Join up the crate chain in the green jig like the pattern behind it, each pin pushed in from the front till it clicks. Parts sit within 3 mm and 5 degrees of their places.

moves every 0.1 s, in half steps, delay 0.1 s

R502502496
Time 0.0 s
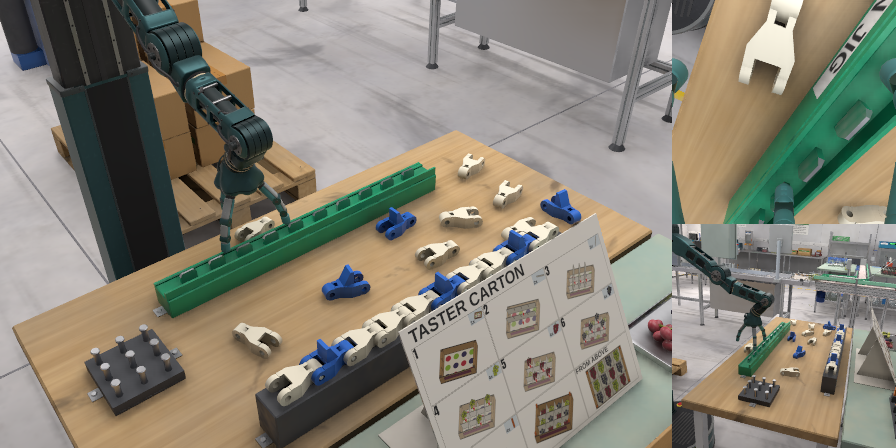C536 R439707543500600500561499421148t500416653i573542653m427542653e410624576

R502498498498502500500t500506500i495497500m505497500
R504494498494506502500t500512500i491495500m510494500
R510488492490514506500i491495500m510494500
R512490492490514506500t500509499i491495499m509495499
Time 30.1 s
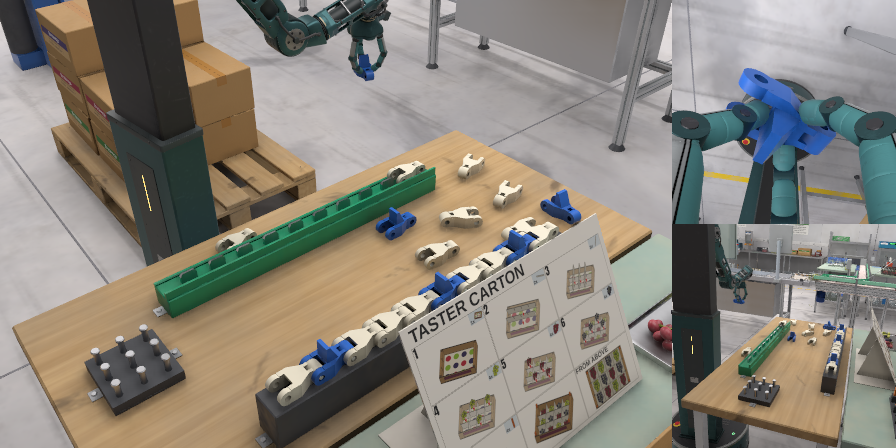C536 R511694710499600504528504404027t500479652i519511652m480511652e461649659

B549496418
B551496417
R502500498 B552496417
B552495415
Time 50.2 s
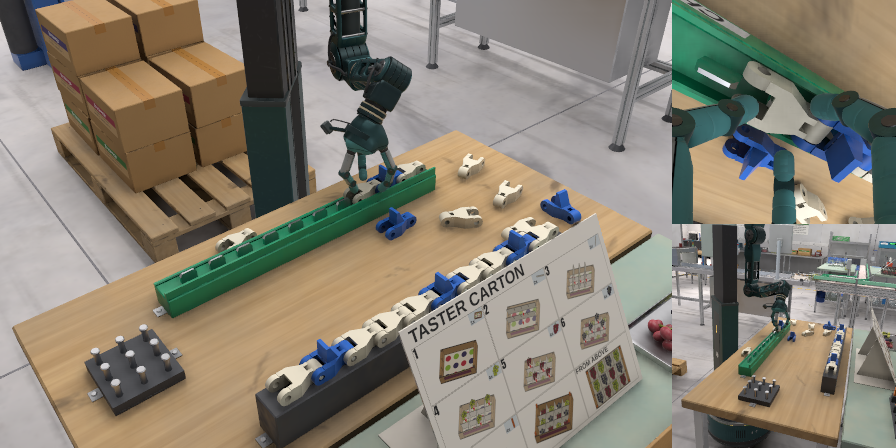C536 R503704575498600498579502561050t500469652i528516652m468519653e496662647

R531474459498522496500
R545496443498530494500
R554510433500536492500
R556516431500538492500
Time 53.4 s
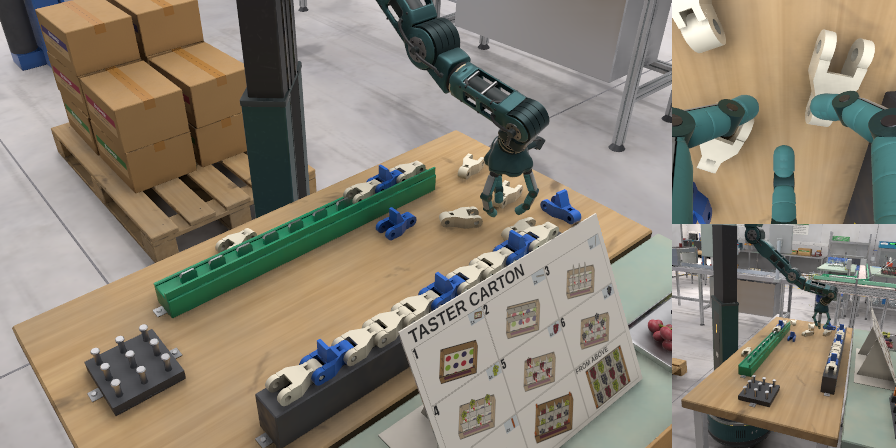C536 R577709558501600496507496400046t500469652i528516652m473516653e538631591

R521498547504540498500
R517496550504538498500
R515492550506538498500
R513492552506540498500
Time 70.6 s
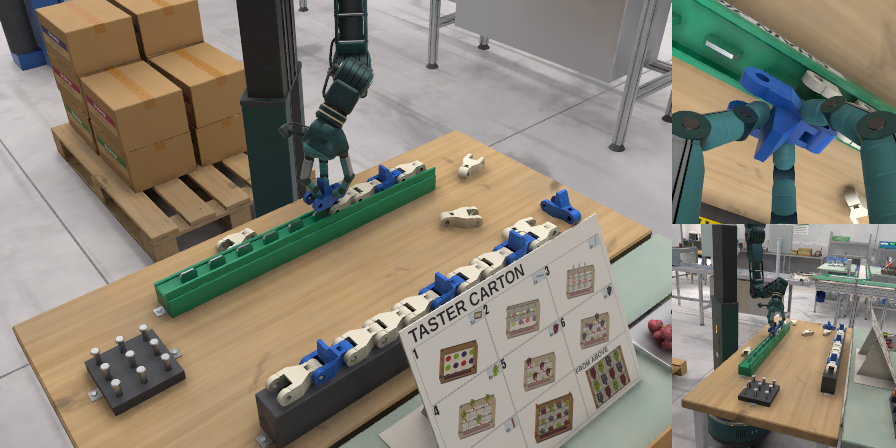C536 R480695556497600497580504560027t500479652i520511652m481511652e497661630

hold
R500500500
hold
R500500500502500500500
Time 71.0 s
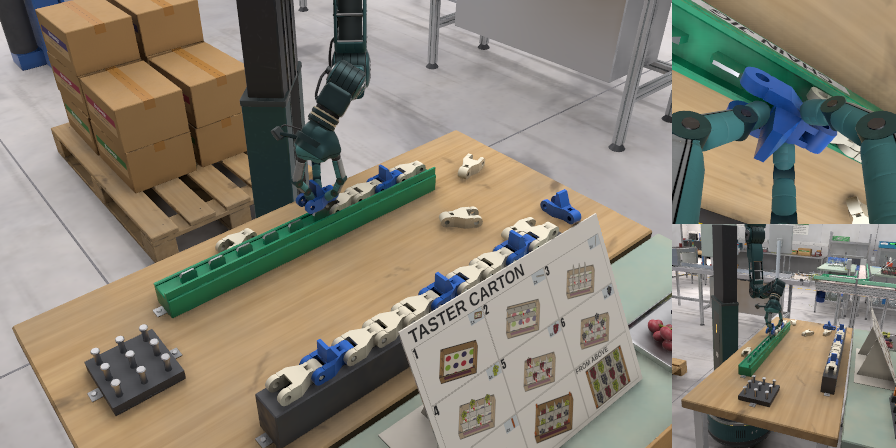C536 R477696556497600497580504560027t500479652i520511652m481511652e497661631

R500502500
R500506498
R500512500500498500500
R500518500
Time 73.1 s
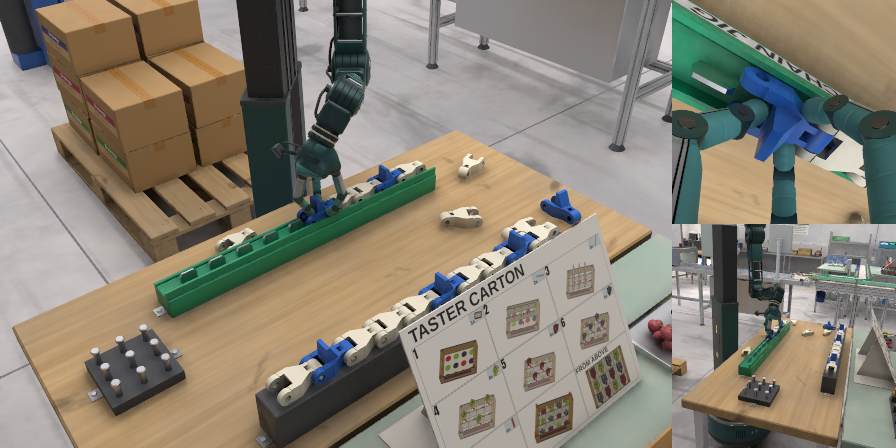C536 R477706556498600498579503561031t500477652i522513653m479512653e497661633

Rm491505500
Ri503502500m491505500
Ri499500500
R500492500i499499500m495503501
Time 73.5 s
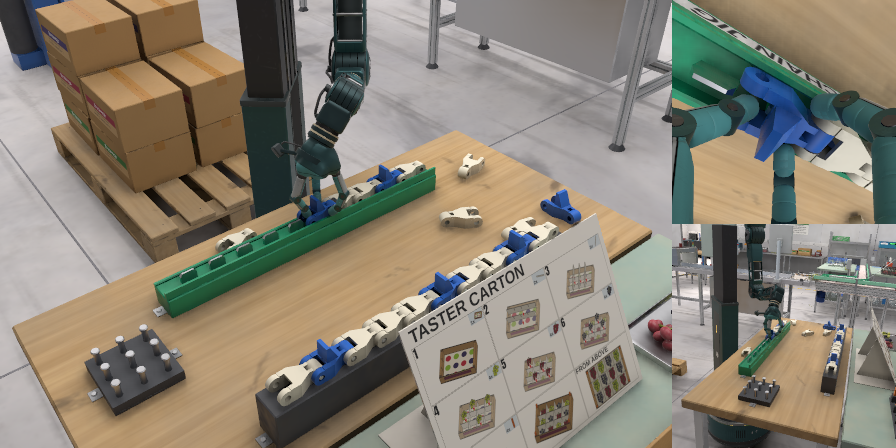C536 R477706556498600498579503561046t500469652i528516653m473515651e497661633

R502482500
R506464494500504500500m501500501
R512456490500508500500m503498500
R531466475500516498500m504498500
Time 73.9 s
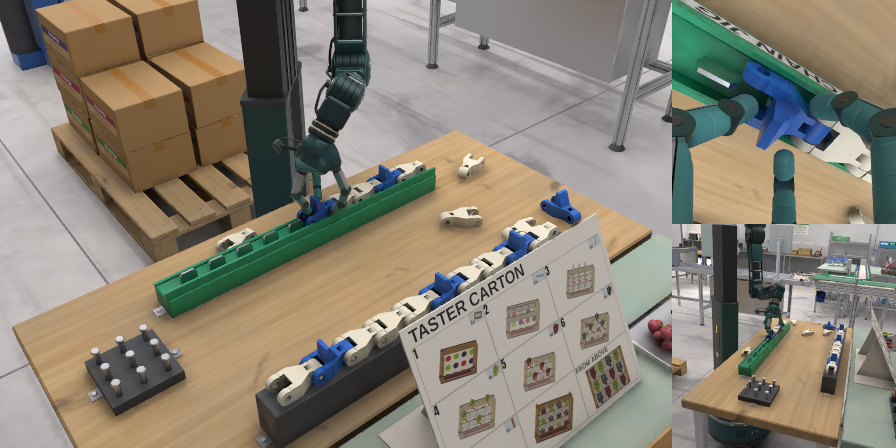C536 R478702556498600498580503560049t500469652i527516652m469518652e497661632

R549488461502526496500
R563508451502534496500
R569518450500536496500
R567520454500538496500
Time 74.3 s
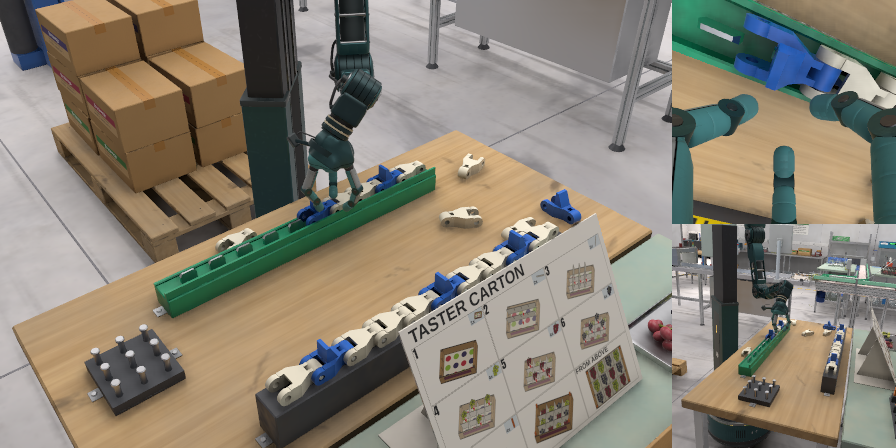C536 R487699549499600499589501546046t500469652i527516652m472516652e499659621

R561520461500538494500
R555520469500538496500
R553520473500538496500
R551520475500538496500
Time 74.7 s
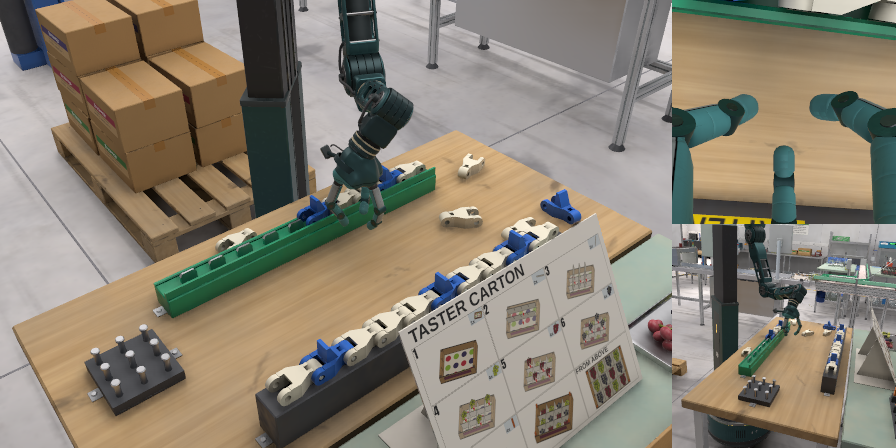C536 R500703540502600499598499520046t500469652i527516652m473516652e504655609

R549520477500538496500
R546520481500538496500
R544518485500538496500
R542516489500538496500
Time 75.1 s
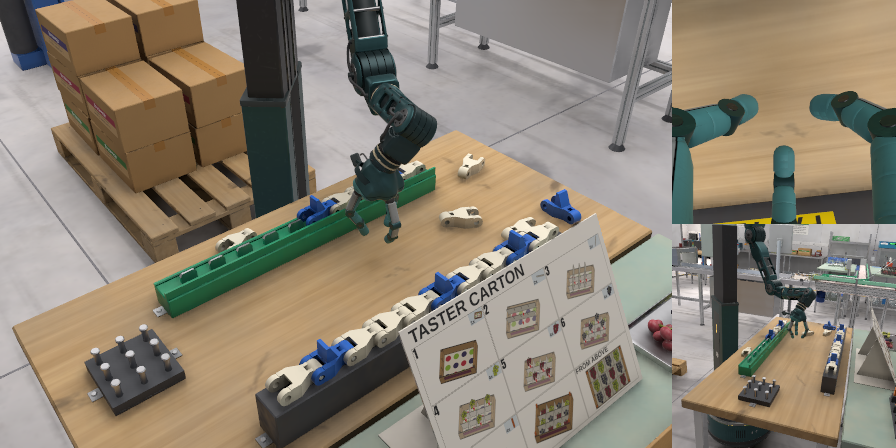C536 R509707536503600498600497496046t500469652i527516652m473516652e509649599

R542516491500540498500
R542516493500538498500
R540514495500538498500
R538512499500538498500
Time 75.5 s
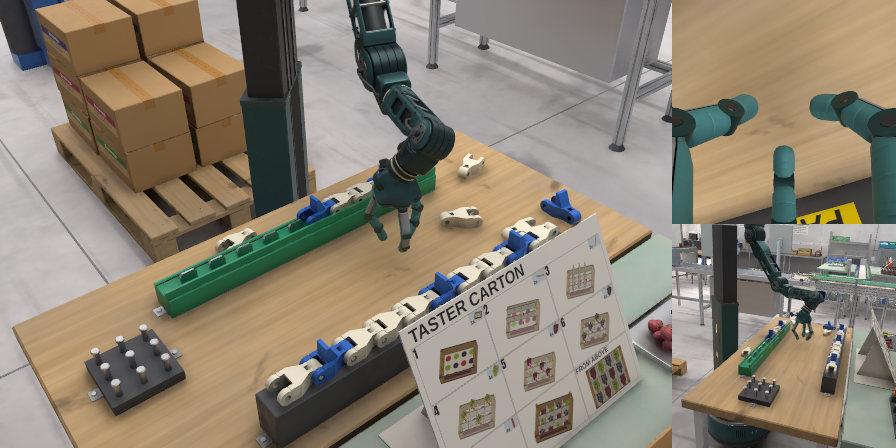C536 R519711533504600497594495466046t500469652i527516652m473516652e514643591

R538510501500540498500
R538508503500540496500
R538504503500538496500
R536502505502538498500
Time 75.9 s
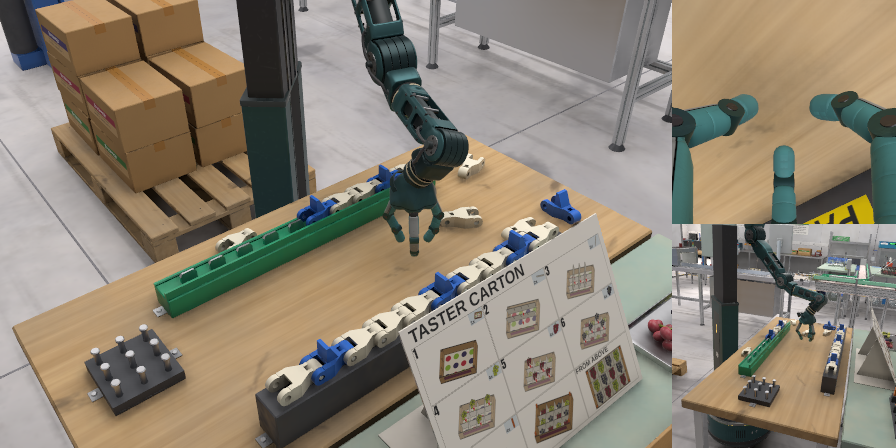C536 R527713533505600496580494441046t500469652i527516652m473516652e517637585

R534502507502538498500
R534500509502538498500
R536500511500538498500
R536496511500536498500
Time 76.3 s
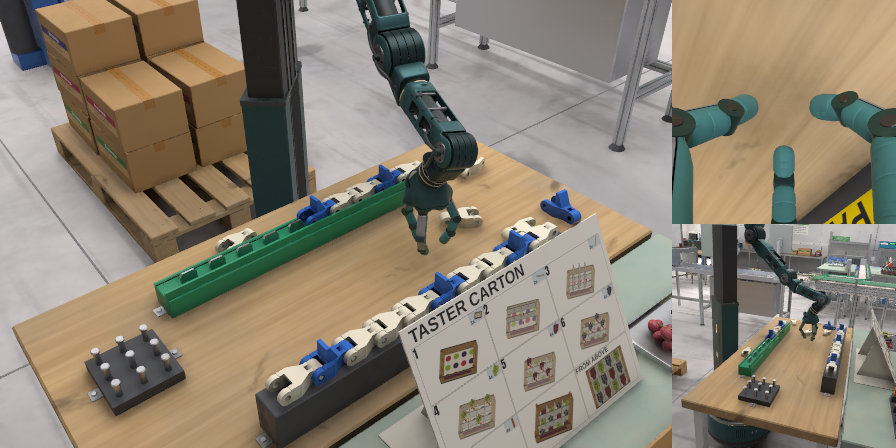C536 R535714535505600496561494421046t500469652i527516652m473516652e521631581

R534496513502536498500
R536496511502538498500
R536496511502538498500
R536494513502538498500
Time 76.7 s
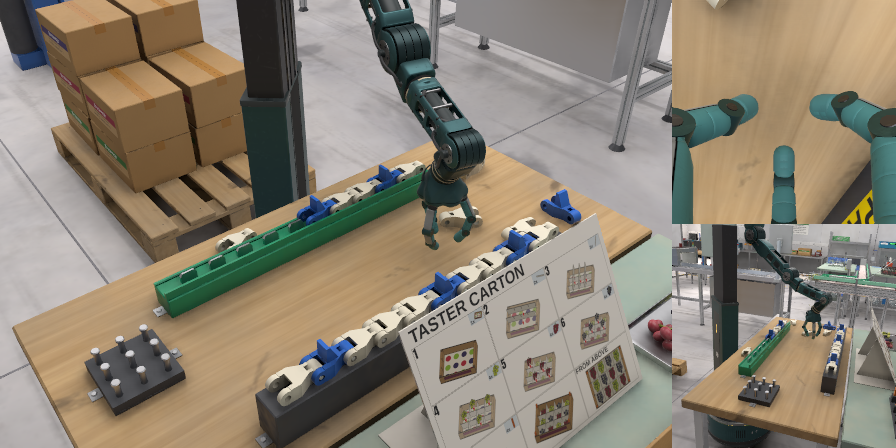C536 R542713537504600495537494407046t500469652i527516652m473516652e523629580

R536494513504538498500
R536494513504538500500
R538492511502538500500
R536494513502538498500
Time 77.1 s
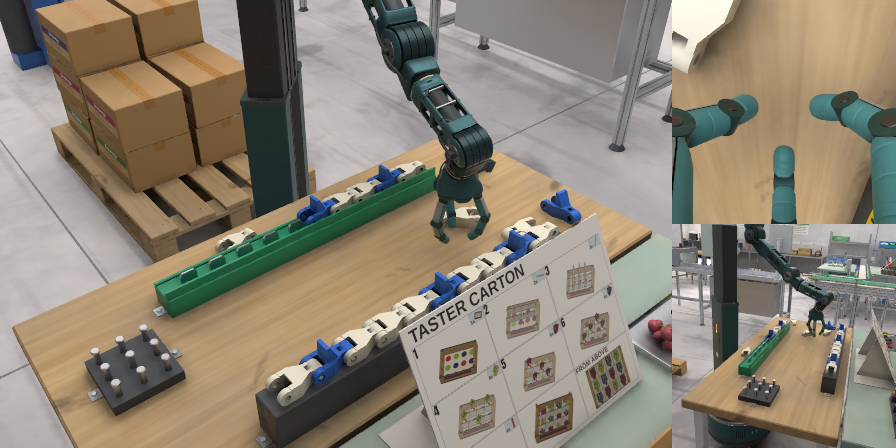C536 R550712540503600496511496401046t500469652i527516652m473516652e525628580

R536492513502538498500
R538492513504538498500
R538492513504538498500
R538492513504538500500
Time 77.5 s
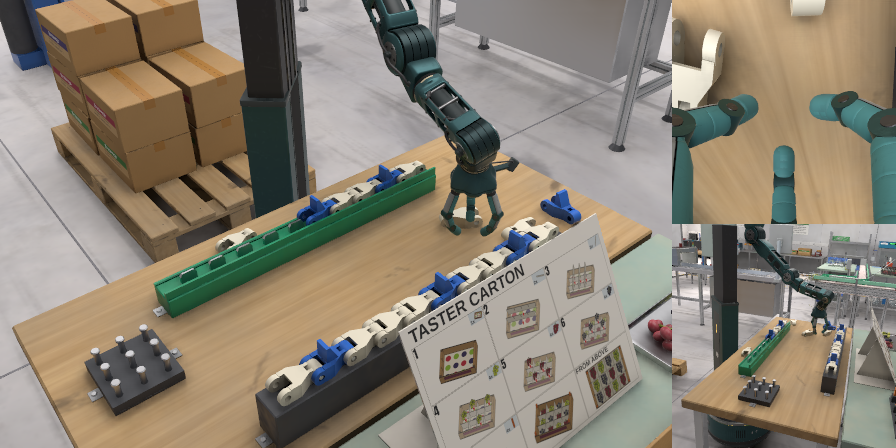C536 R557710542503600497483497402046t500469652i527516652m473516652e526631583

R536492511502538500500
R538492511502538498500
R538492513502540498500
R538490511504538498500
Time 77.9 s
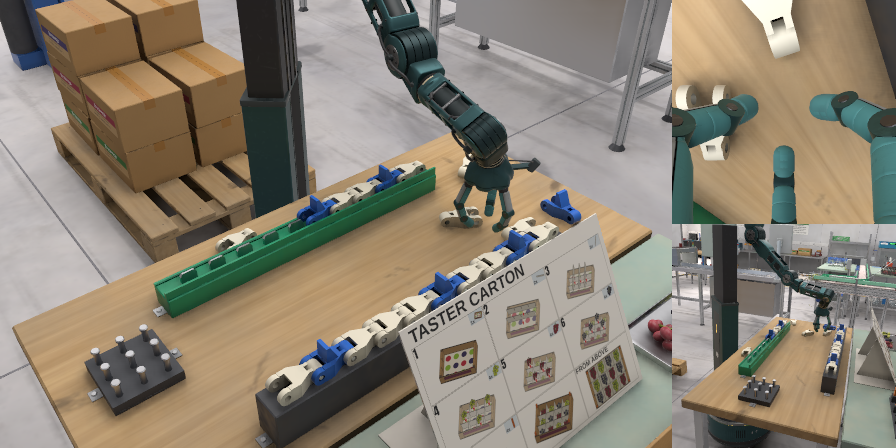C536 R565709545502600498457499410046t500469652i527516652m473516652e527634587

R538492511504538498500
R538492509502538500500
R538492511502538500500
R540492511502538498500
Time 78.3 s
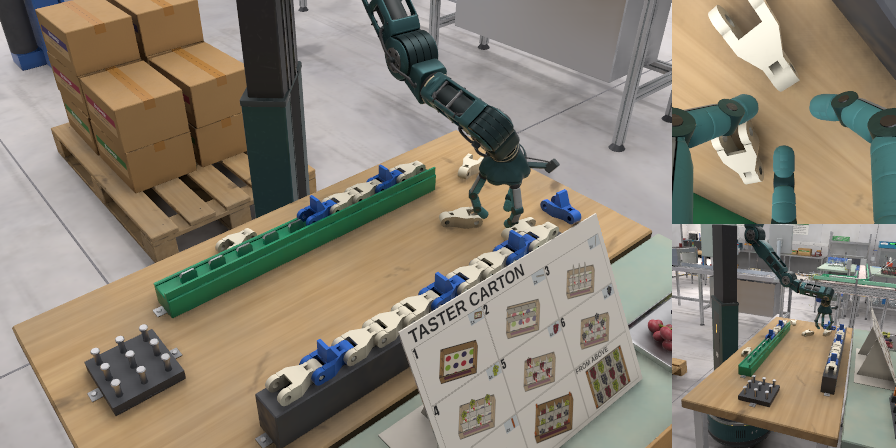C536 R573707547502600500433502426046t500469652i527516652m473516652e528637590

R542494509504538498500
R540494507504538498500
R536494505502534498500
R526496505502526500500
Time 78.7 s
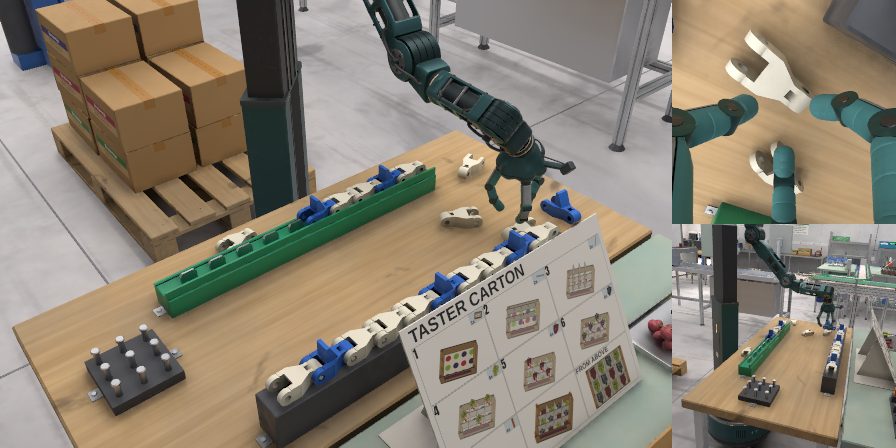C536 R582705549503600502415504447046t500469652i527516652m473516652e530638593

R518498502502516500500
R510498500500508500500
hold
hold
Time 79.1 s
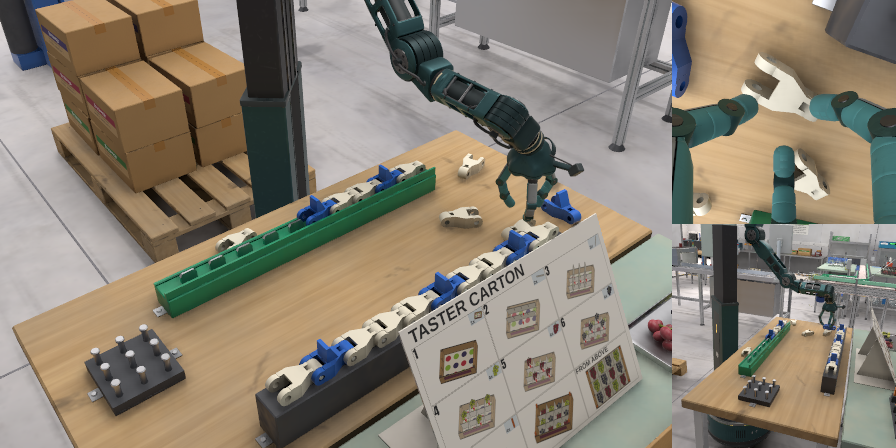C536 R586705550503600503409504459046t500469652i527516652m473516652e531639595

R498512500
R498524500
R498538498498502500500
R500546498498502498500
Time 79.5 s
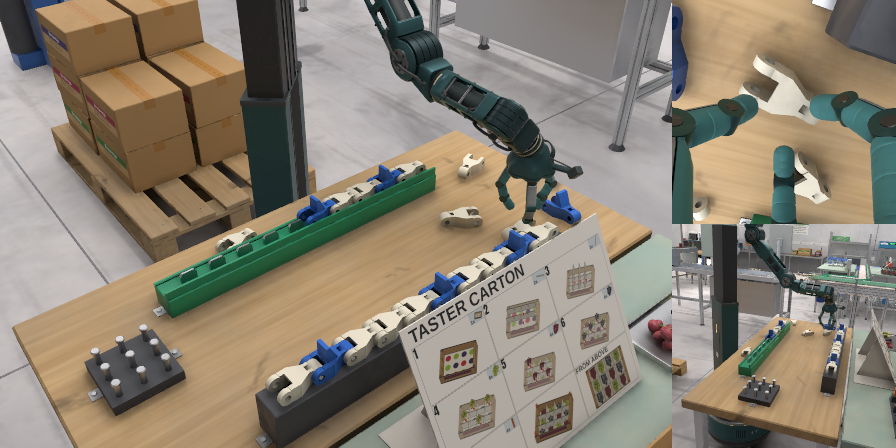C536 R586706550503600502409504459046t500469652i527516652m473516652e531639595

R498546500
R498534498
R500520498
R500510500
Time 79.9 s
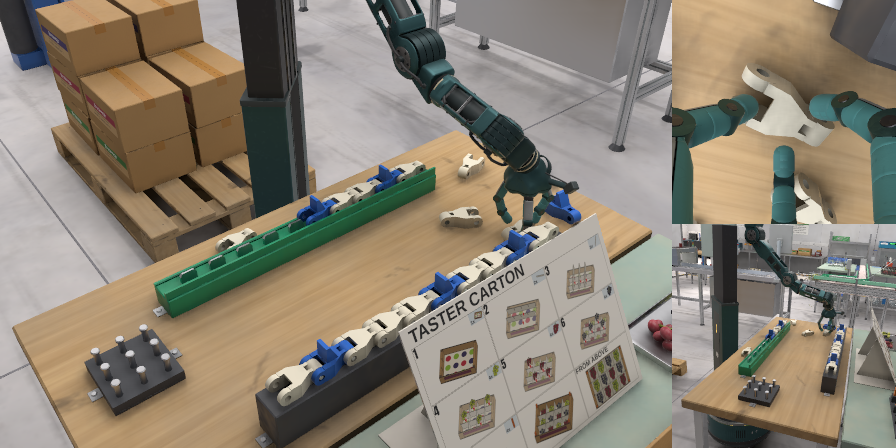C536 R586716549504600502409504460046t500469652i527516652m473516652e532636593

hold
hold
R500500500t500503500i498499500m502499500
Rt500505500i496497500m504498500
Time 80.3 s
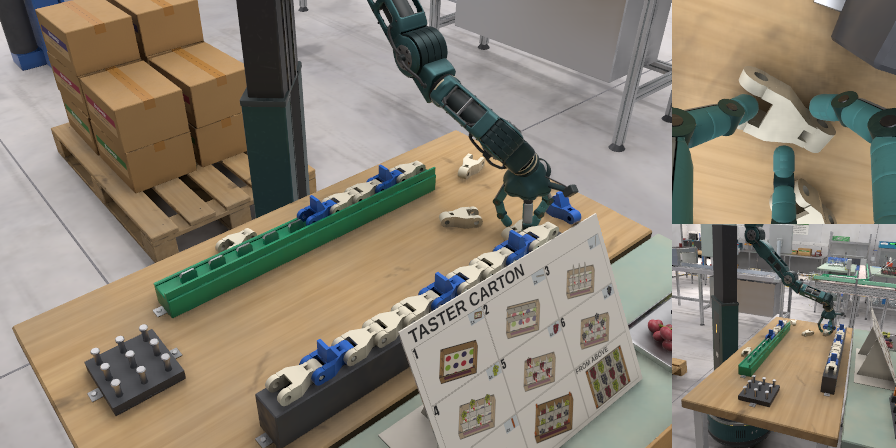C536 R586717549504600502409505460046t500469652i527516652m473516652e532636592

hold
Rt500505500i496497500m504498500
Rt500505500i496497500m504498500
Rt500505500i496497500m504498500
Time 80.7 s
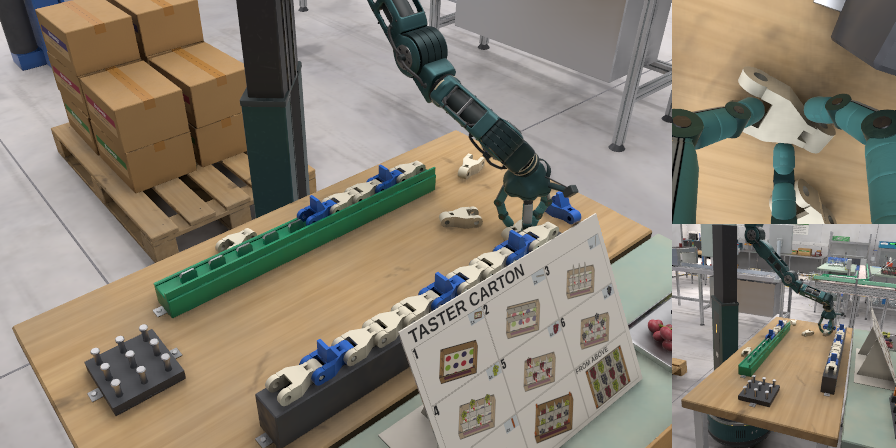C536 R586717549504600502409505460036t500475652i523513653m477513652e532636592

Rt500505500i496497500m504498500
Rt500502500i498499500m504498500
Ri498499499m501499499
Rt500506497i492495496m507496496
Rt500511495i486492493m513493494
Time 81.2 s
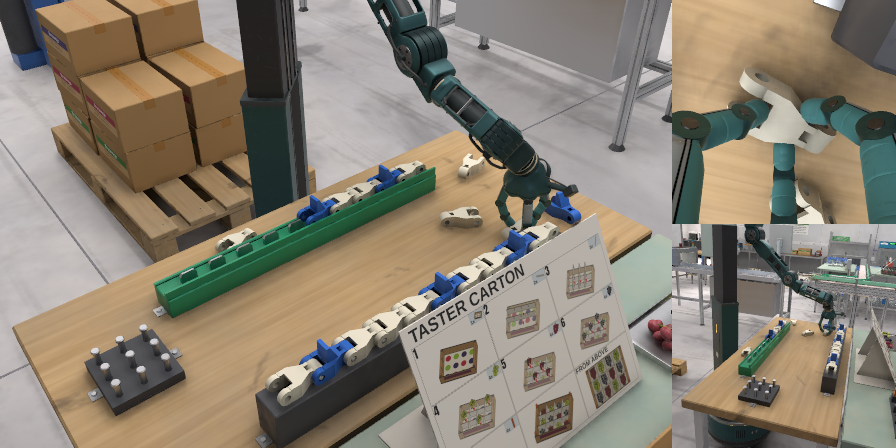C536 R586717549504600502409505460030t500478653i520512653m479512653e532636592

Rt500514494i483490491m516491492
hold
hold
R500494500t500508497i488493495m510494496
R500484500
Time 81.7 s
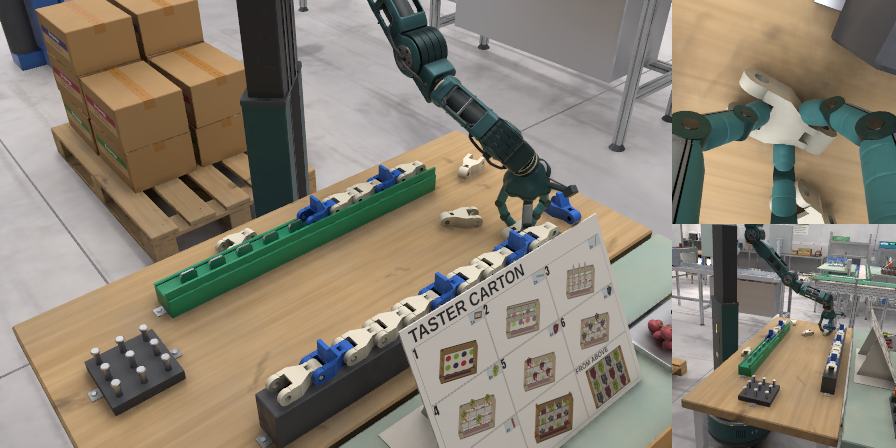C536 R586717549504600502409505460027t500479652i519511652m481511652e532636592

R498466500500498500500
R494454500500494500500m511494495
R482456496498486502500
R470468491498478502500
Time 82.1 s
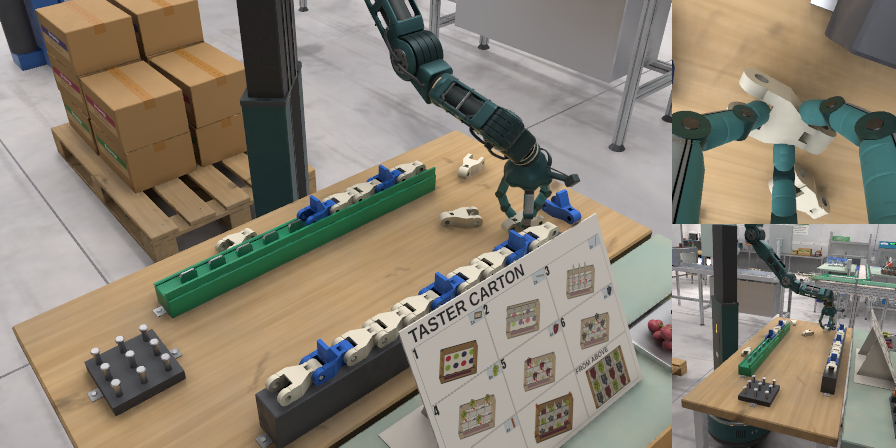C536 R585710549504600501410504457027t500479652i519511652m480511652e531638594

R460484485496470502500t500510495i487492493m512493494
R452496481496464502500t500511495i485491492m514492493
R450502481496462502500t500513494i484490491m516491492
R450502481496462502500
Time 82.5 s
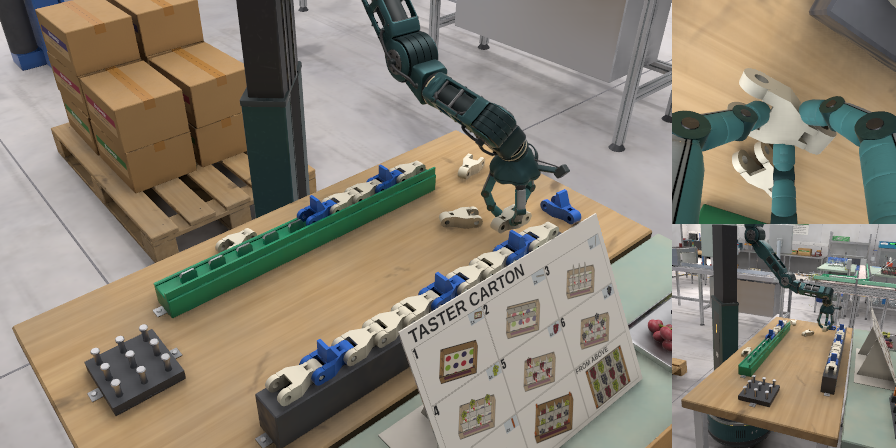C536 R576707546503600499422502438027t500479652i519511652m480511652e528638592

R450502481496460502500
R450502481496460502500
R450504483496462502500
R450504481496464502500
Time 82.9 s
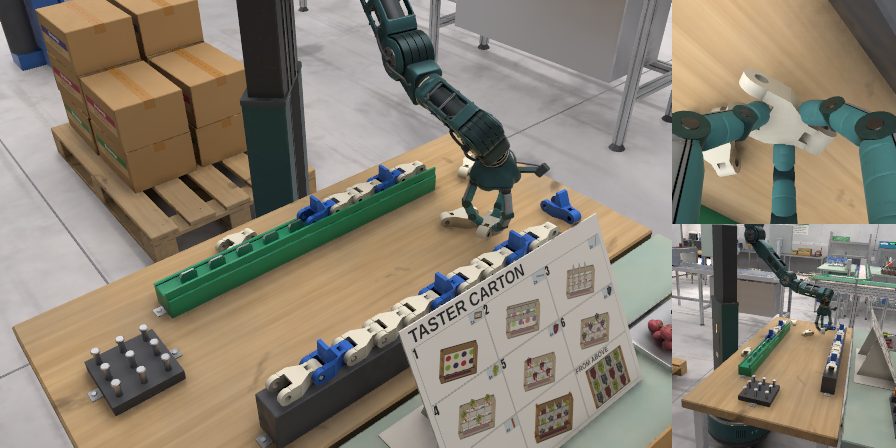C536 R566708542503600497442499418027t500479652i519511652m481511652e525635587

R450504481498462504500
R450504483498462504500
R450504483496462502500
R448504483496462502500
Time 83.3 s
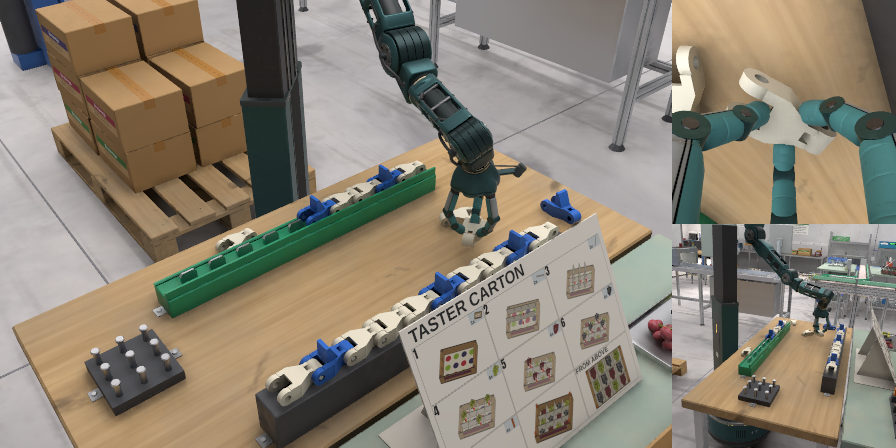C536 R556709538502600495463497407027t500479652i519511652m481511652e524631583

R448504481496460502500
R448504483496462502500
R450504483496462502500
R450504483496462504500
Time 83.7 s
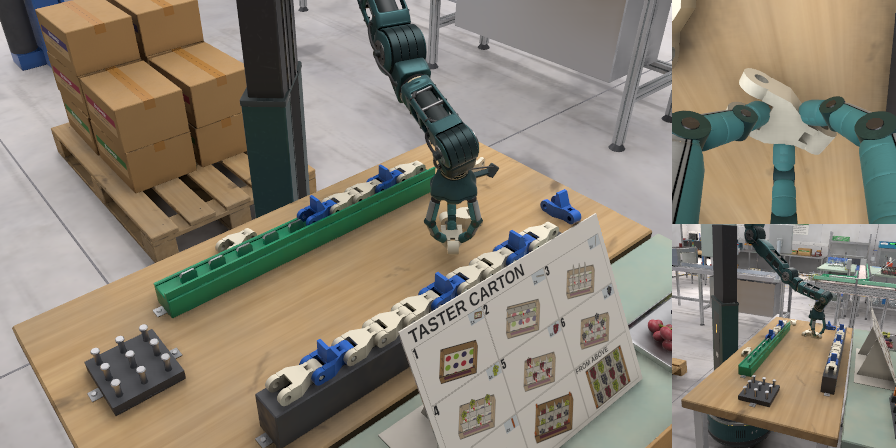C536 R544710534504600493494493400027t500479652i519511652m481511652e521629579

R450502485496462504500
R450502487498462502500
R448502485498462502500
R448500483498462502500
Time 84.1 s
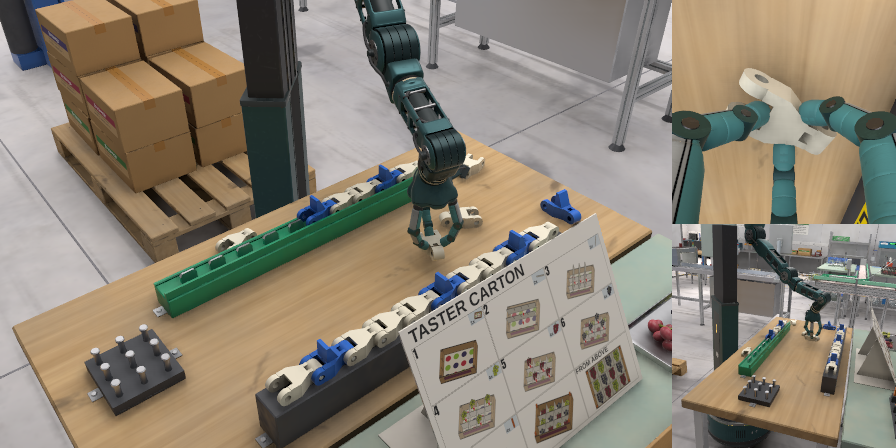C536 R534710531504600492521491403027t500479652i519511652m481511652e518628578

R448498485500462504500
R448496487500462504500
R448496489500462504500
R448496491500462504500
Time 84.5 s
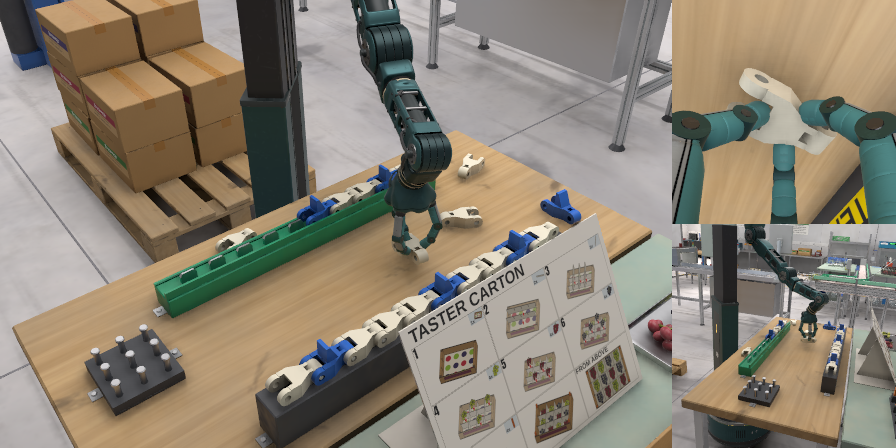C536 R524710528505600493544491411027t500479652i519511652m481511652e514627576

R450492491500462504500
R450492491500462502500
R450488493502462504500
R448486497502462504500
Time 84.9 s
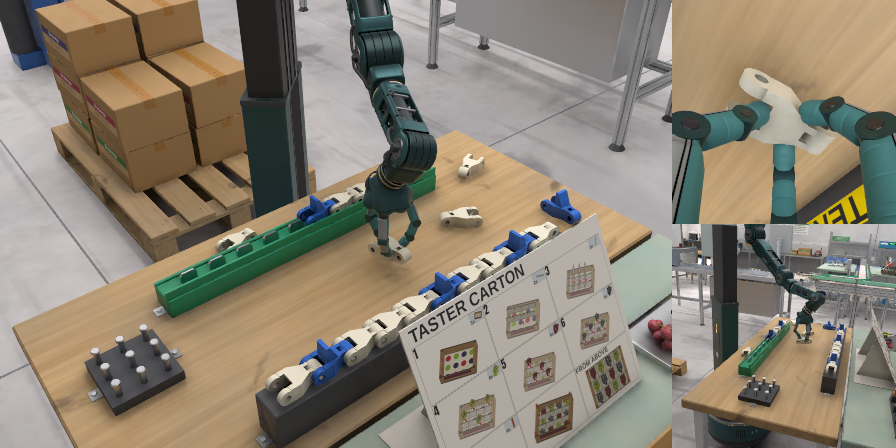C536 R512709526505600494570493429027t500479652i519511652m481511652e510631578

R450484501500462504500
R448484503500460504500
R448480505500460504500
R450478507500460504500
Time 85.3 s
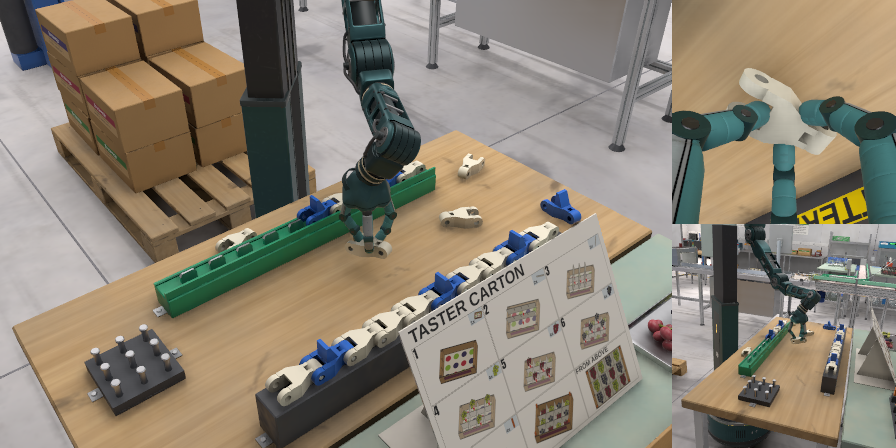C536 R501705525503600496587495451027t500479652i519511652m481511652e506637583

R450478509500462504500
R450478509500460504500
R452480513500462504500
R454480515500462504500
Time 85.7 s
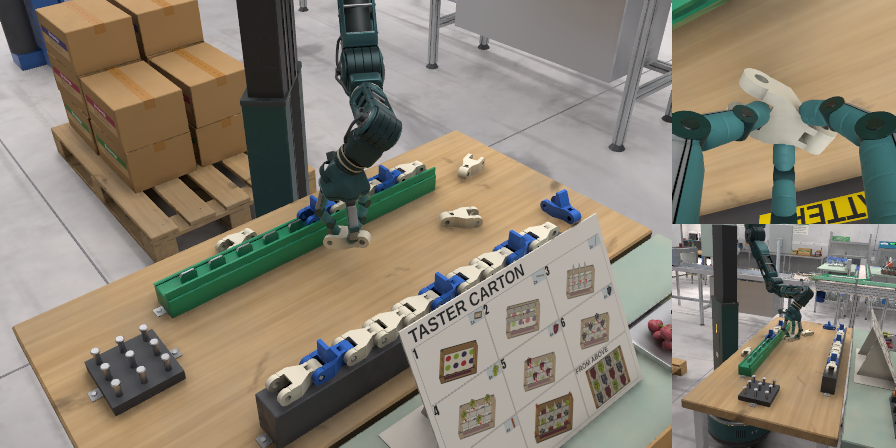C536 R491701527502600497597497478027t500479652i519511652m481511652e502644590

R454480517500462506500
R454480517500460506500
R453482521500460504500
R455486523502462504500
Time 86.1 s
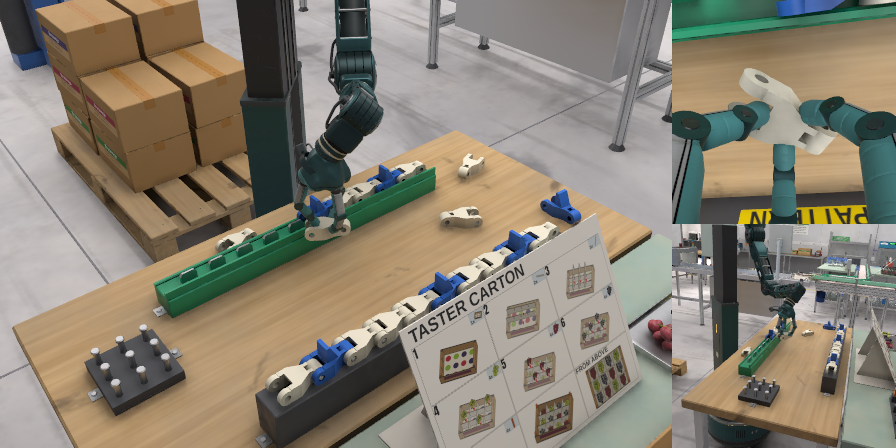C536 R481696531499600497600501505027t500479652i519511652m481511652e498649597

R457490527502462504500
R459492529500460504500
R461496533500462502500
R463502537500464502500
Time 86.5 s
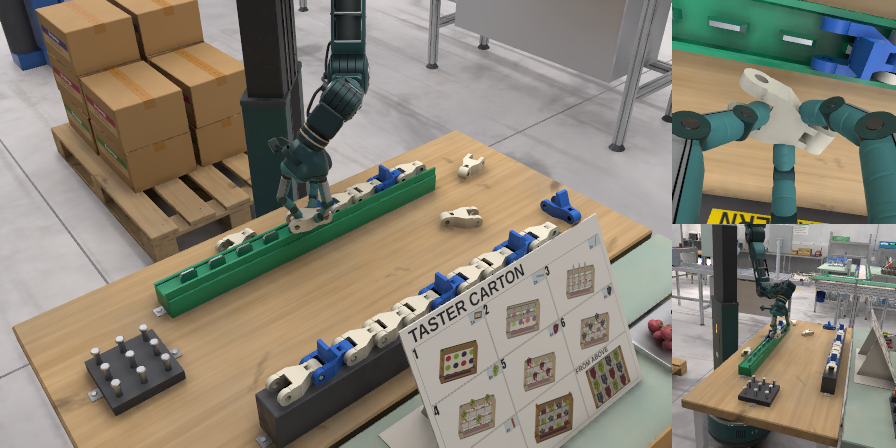C536 R472694536498600497594503533027t500479652i519511652m481511652e495654606

R465510539500464502500
R469512537502464502500
R477510529502472502500
R486508520500482502500
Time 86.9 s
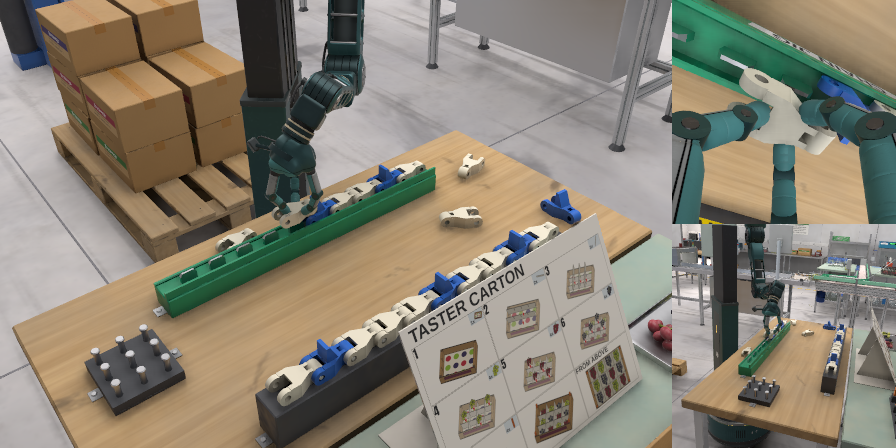C536 R465696544497600498583503556027t500479652i519511652m481511652e493658616

R492504510
hold
hold
hold
R502502500
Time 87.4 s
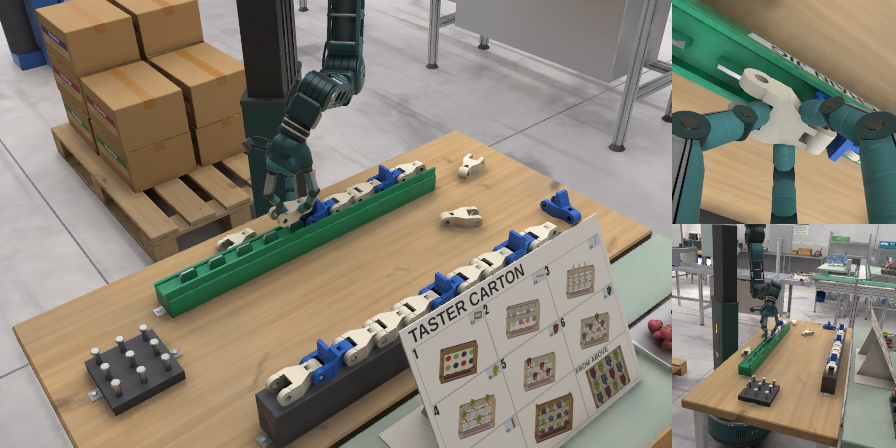C536 R463697546497600497580504560027t500479652i519511652m481511652e492659620

R504504502502500500500
R506506504
R506504504
R504506502
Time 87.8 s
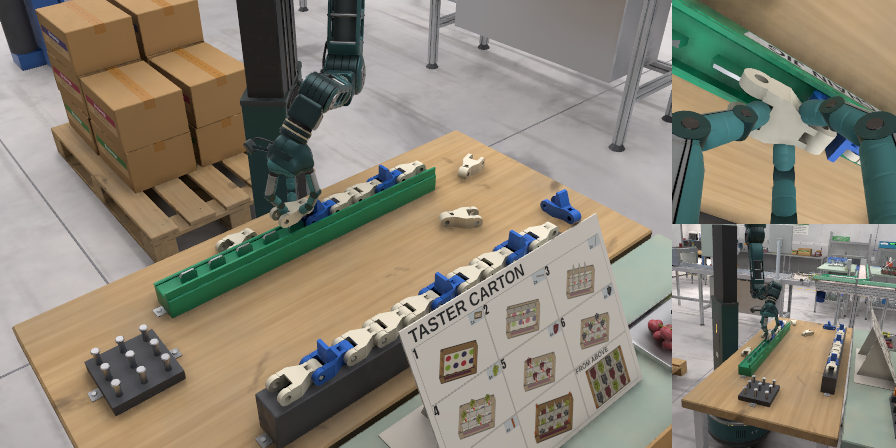C536 R464698546497600498580504560027t500479652i519511652m481511652e493659620

R502510500
R502518500
R500526502
R500530500
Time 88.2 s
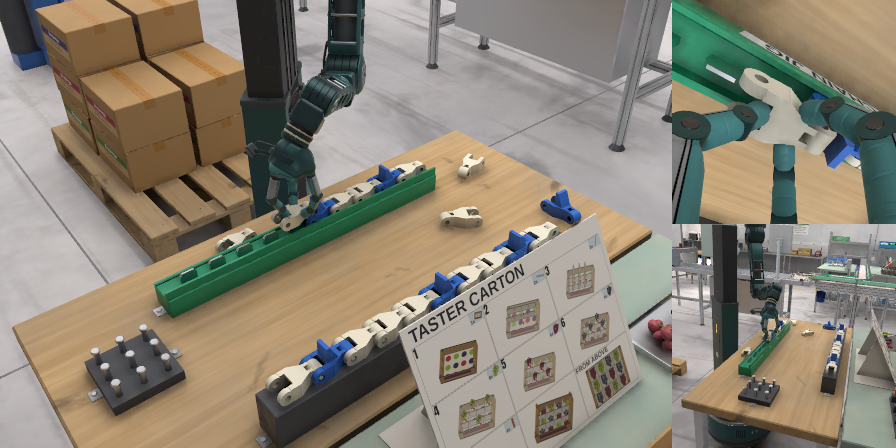C536 R465700546497600498580504560027t500479652i519511652m481511652e493659621

R500530502
R500520500
R500512500
hold
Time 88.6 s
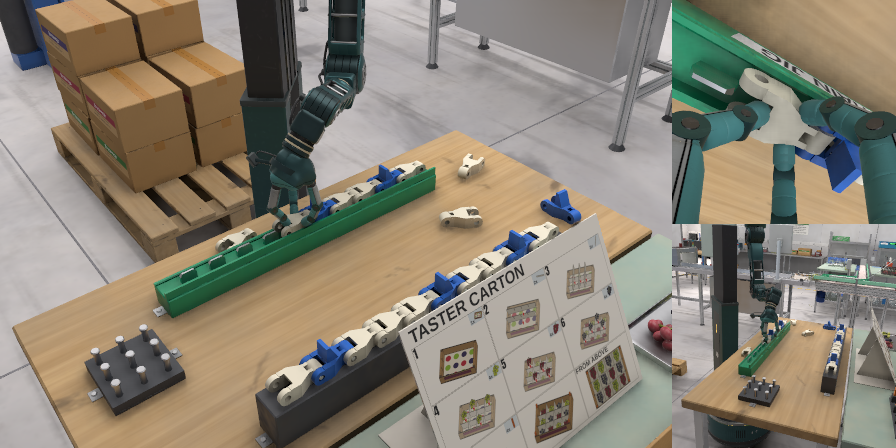C536 R465706546497600498580504560027t500479652i519511652m481511652e493659622

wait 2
R500500500t500506498i492495497m508495497
Rt500501500i499500500m501500500
Rt500499500i501500500m499500500
Rt500498500i501501500m499501500
Rt500498499i501501499m498501499
Rt500497500i502501500m497501500
Rt500493500i507504500m493504500
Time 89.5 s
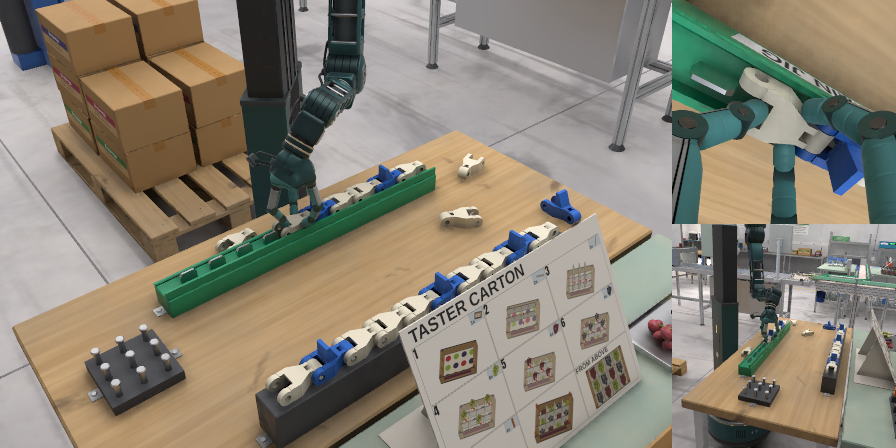C536 R464706546497600498580504560031t500477652i521512652m479512652e493659622

Rt500493500i507504500m491505501
Ri505503500m490506501
Rm490506502
R502498500
